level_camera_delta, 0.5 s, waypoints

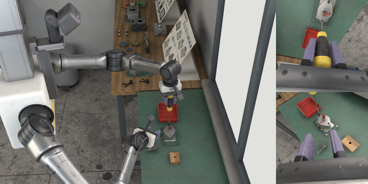R 26 1125 1120, 49 42 76, 84 0 -54, 36. L 110 1074 1280, -1 100 0, -98 -1 -18, 29. Base. Camera 1280, -2 62 78, 100 4 0

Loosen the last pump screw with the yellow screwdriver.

R500500499 L502494500500581499471 B500501500
